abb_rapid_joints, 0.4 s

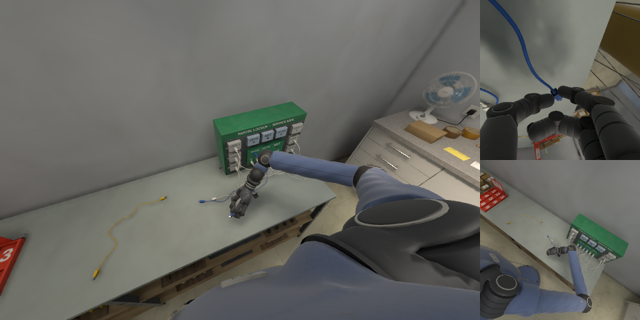R joints 28 53 -53 110 -69 2 -39, 497 -157 78, -23 63 -74, -93 8 36, 0, tips 0 -21 167, 15 5 174, -15 -25 119. Torso joints 931. Base. Head -24 47. Camera 129 -40 926, 62 -27 -73, -40 -92 0
MoveAbsJ [28.5,52.5,-53.3,109.9,-69.1,2.5,-39.0], vmax, fine, tool0;
g_MoveTo 0.0;
Set_thumb [0.0,-21.1,167.3];
Set_index [15.2,4.8,174.3];
Set_middle [-15.2,-25.4,119.2];
Set_torso [930.7];
Set_base [0.0,0.0,0.0];
Set_head [-23.6,46.9];

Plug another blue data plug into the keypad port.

MoveAbsJ [30.7,56.6,-49.9,120.6,-71.8,5.3,-29.3], vmax, fine, tool0;
Set_thumb [0.0,-11.9,163.0];
Set_index [15.2,-7.6,168.1];
Set_middle [-15.2,-25.4,119.4];
Set_base [0.1,0.0,0.0];
